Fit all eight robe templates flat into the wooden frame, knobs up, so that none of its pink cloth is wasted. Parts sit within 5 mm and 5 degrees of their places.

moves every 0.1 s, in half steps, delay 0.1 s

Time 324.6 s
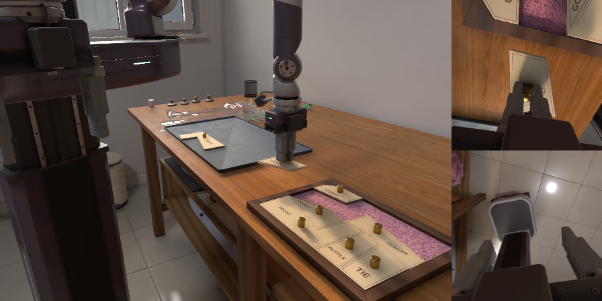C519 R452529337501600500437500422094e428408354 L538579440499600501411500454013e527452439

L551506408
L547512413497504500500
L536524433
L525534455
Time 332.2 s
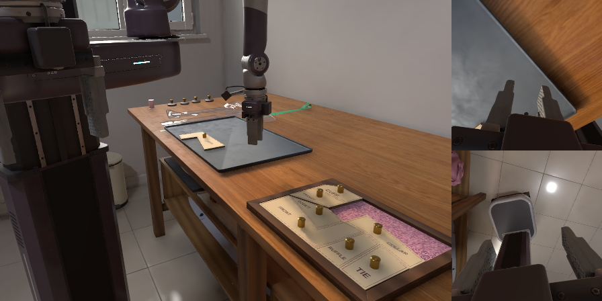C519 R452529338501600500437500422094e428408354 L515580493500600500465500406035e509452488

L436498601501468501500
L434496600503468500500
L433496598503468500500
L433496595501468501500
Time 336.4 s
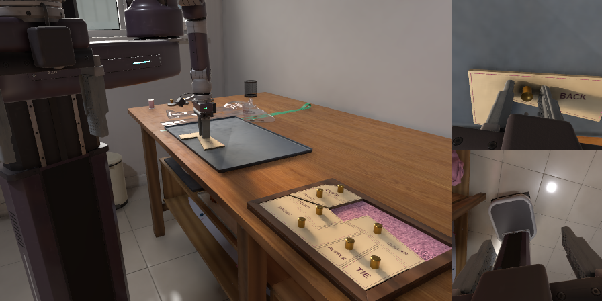C519 R452529338501600499437500422094e428408354 L478592543500600500533500406035e474468523

L499498499501498499465
hold
L499498499500500500500
hold
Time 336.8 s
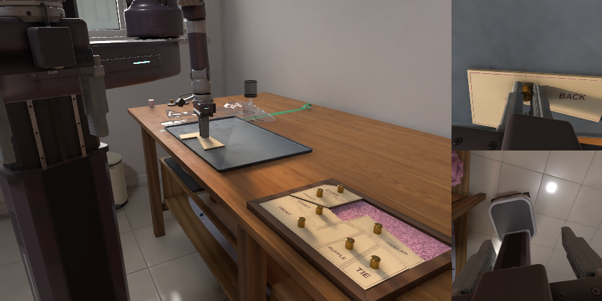C519 R452529338501600499437500422094e428408354 L477592543500600500534500406014e473468523

L501498499
hold
hold
hold
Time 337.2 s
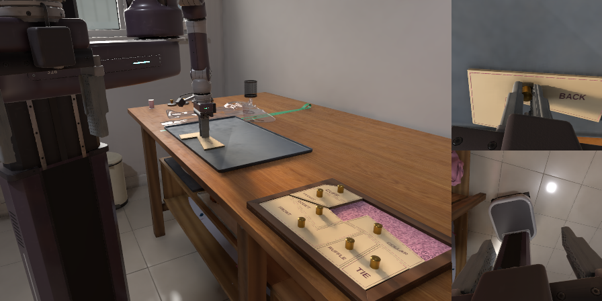C519 R452529338501600499437500422094e428408354 L478592543500600500534500406014e473468523

hold
hold
hold
hold
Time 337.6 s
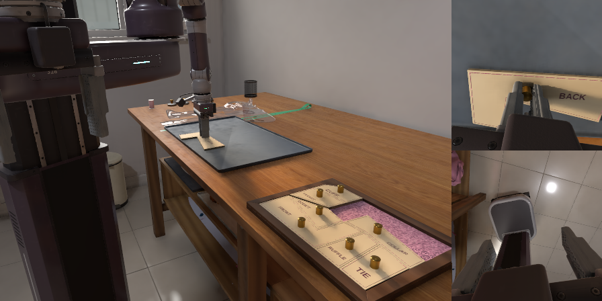C519 R452529338501600499437500422094e428408354 L478592543500600500534500406014e473468523

hold
L500480497
L503462494
L517446475
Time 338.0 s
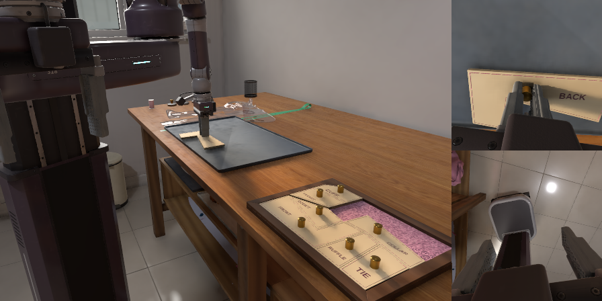C519 R452529338501600499437500422094e428408354 L478588543500600500534500406014e474464522

L534442453
L555454431
L567472417
L572488406
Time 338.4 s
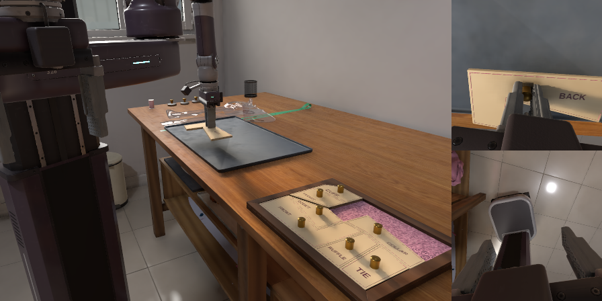C519 R452529338501600499437500422094e428408354 L488580531500600501534501406014e483454516

L573496404
L572498406
Re499500501 L570498407e585496450
L572498406e586498440
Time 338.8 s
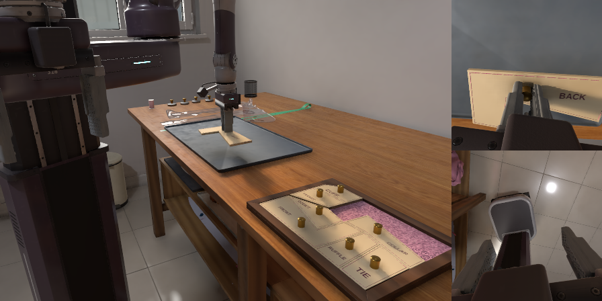C519 R452529338501600499437500422094e428408354 L503579512499600501534501406014e500452507

L572498406499502499500e581500431
L570498404e575500423
L567498405e572502417
L569498403e569502409
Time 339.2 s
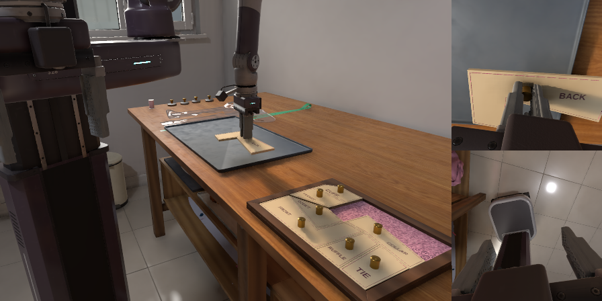C519 R452529338501600499437500422094e428408354 L517579492499600501533501406014e517451491

L567498405e562502405
L566500403e553502405
L566498403
L564498402
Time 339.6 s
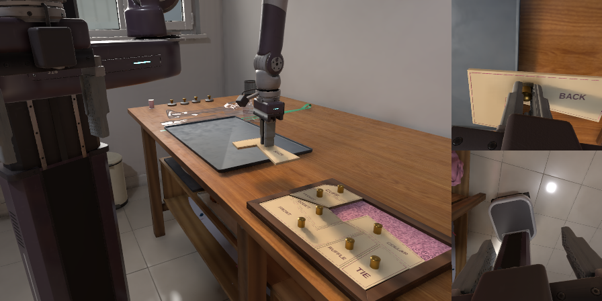C519 R452529337501600499437500422094e428408354 L531579472499600501533501406014e528452471

L563498401
Re501500499 L563498401e511506407
Re503500497 L564496402e501508409
L566494400
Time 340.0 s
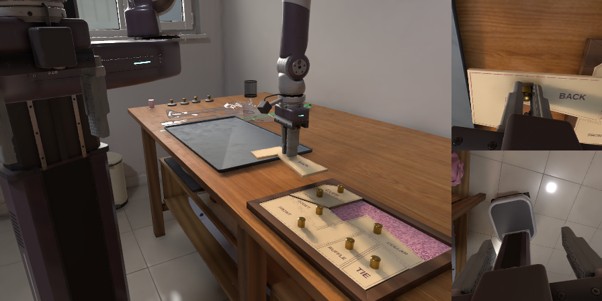C519 R452529337500600499437500422094e428408354 L544580452499600500533500406014e533453452

L563494401
L557498398
L559498397
L557498395496502499500
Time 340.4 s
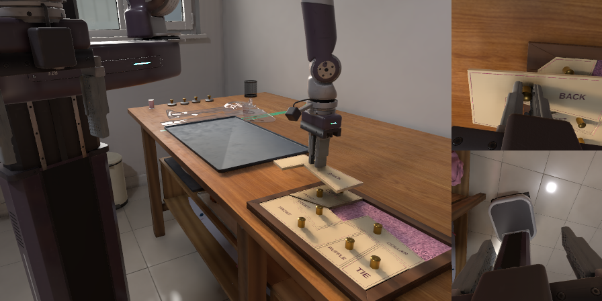C519 R452529337500600499437500422094e428408354 L558579429499600501533502406014e533456435

L556498397
L556496397
L556498397
L554502398
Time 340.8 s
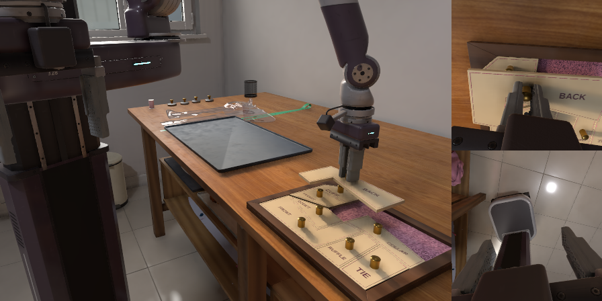C519 R452529337501600500437500422094e428408354 L569579411499600501533501405014e533463423

L550508403
L539522424
L526532451
L513532477
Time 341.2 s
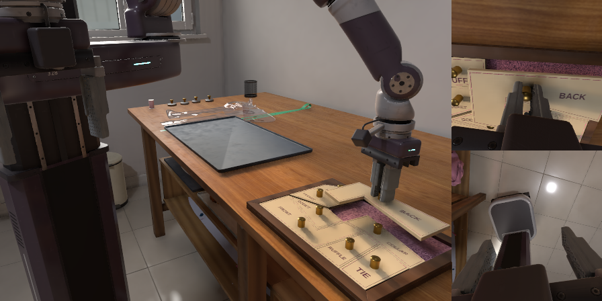C519 R452529337501600500437500422094e428408354 L577584395499600501533501405014e533476415

L504524493
L499512499
hold
hold
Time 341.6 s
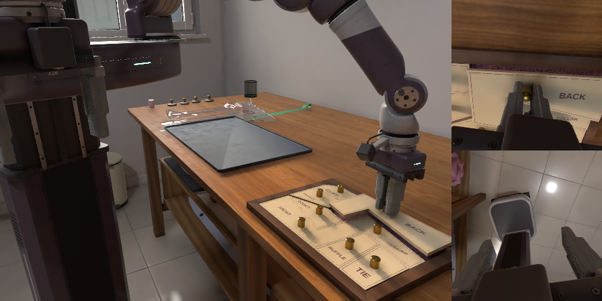C519 R452529337501600500437500422094e428408354 L578587394500600500533500405014e533480415

hold
L499498501
hold
L497498503
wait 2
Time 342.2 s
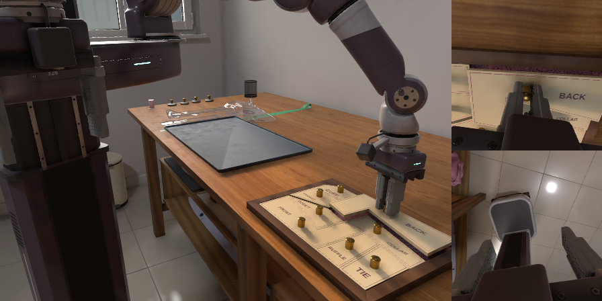C519 R452529337501600500437500422094e428408354 L578588394500600500533500405014e533480415

hold
hold
hold
hold
hold
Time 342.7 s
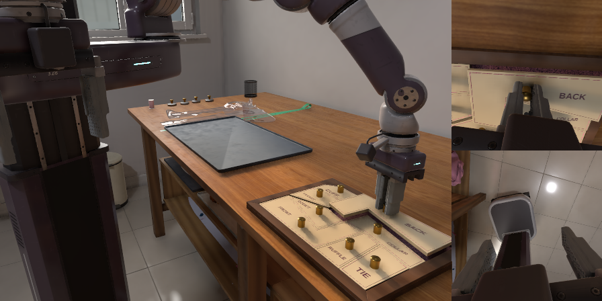C519 R452529337501600500437500422094e428408354 L578587394500600500533500405014e533480415

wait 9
L499500504
L499502504501500501500
L499504504
L497508503
L499508501
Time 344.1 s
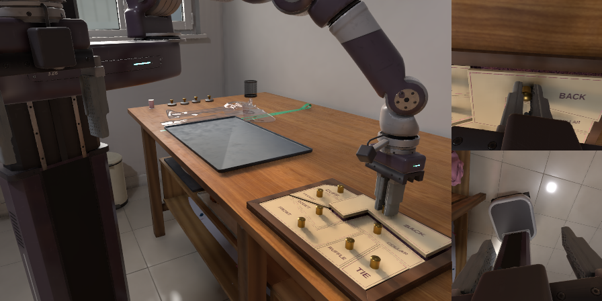C519 R452529337501600500437500422094e428408354 L578589395499600501533501405014e533482415

L497508500
L497506500
L497506500
hold
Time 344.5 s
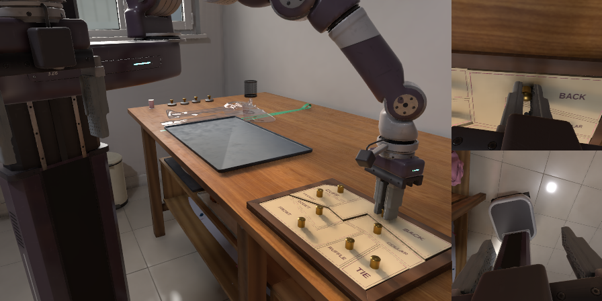C519 R452529337501600500437500422094e428408354 L578591395499600501533501405014e533484415

hold
hold
hold
hold
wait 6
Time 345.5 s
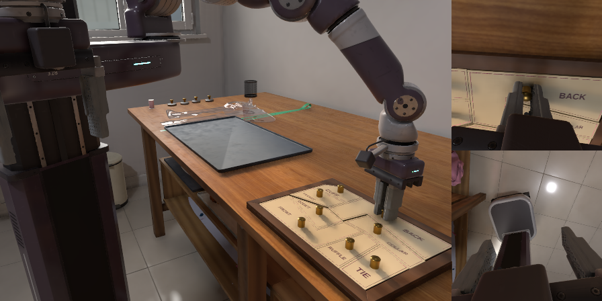C519 R452529337501600500437500422094e428408354 L578591395499600501533501405014e533485415

hold
hold
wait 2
L499500501500500500522
hold
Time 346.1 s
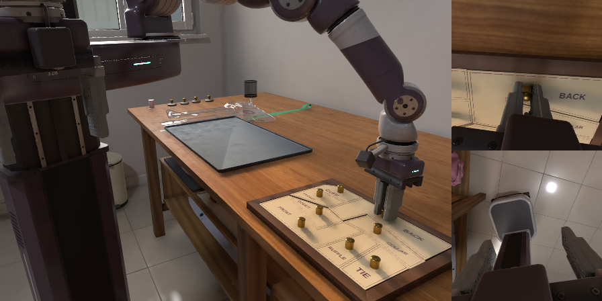C519 R452529337501600500437500422094e428408354 L578591395499600501533501405032e533485415

hold
hold
L497492500
L497478500
L494460500
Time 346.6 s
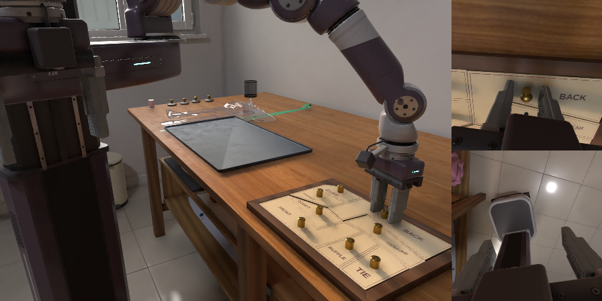C519 R452529337501600500437500422094e428408354 L578590395499600501533501405036e533483415

L489438503
L482422508
L474412511500500500500
L463412517
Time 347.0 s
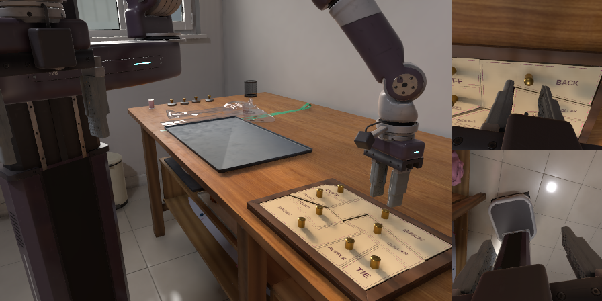C519 R452529337500600500437500422094e428408354 L576578396500600500533501405036e532466415

L451416521
L446422524
L440428527
L440438527
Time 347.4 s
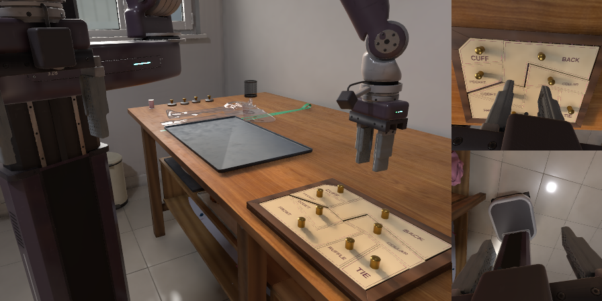C519 R452529337500600500437500422094e428408354 L566561400500600500532500405036e526446418

L446452524
L456466519500500500500
L469478513
L482486508
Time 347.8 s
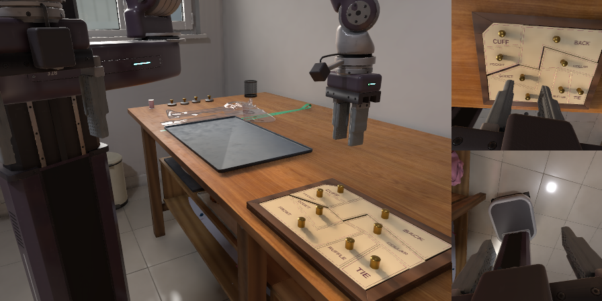C519 R452529337501600500437500422094e428408354 L556552405501600500532500405036e521435421

L492494503
hold
hold
hold
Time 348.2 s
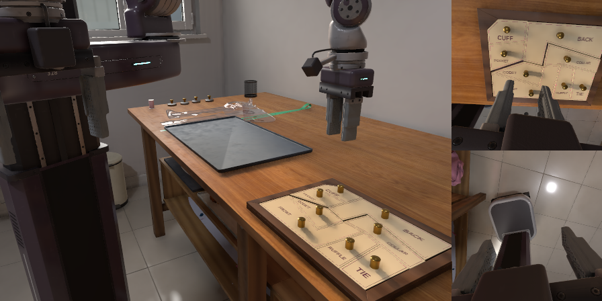C519 R452529337501600500437500422094e428408354 L555551405500600500532500405036e520435421

hold
hold
hold
hold
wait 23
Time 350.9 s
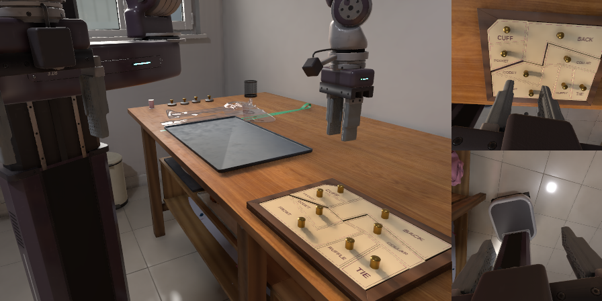C519 R452529337501600500437500422094e428408354 L555551405500600500532500405036e520435421

hold
hold
hold
hold
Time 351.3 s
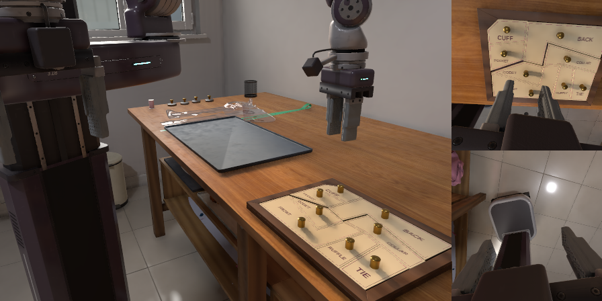C519 R452529337501600500437500422094e428408354 L555551405500600500532500405036e520435421

done
